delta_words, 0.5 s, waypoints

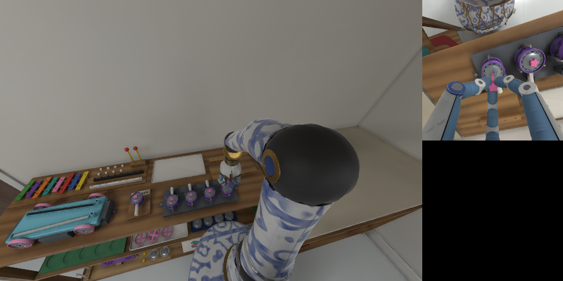R 81 585 369, -1 100 -1, -83 0 56, 12, tips 0 -12 146, 12 7 146, -14 8 146. Base. Camera 1486, 0 66 75, 100 0 0

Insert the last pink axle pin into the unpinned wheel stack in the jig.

R down 13 close 12t500506497i489495495m510495495 B500500500
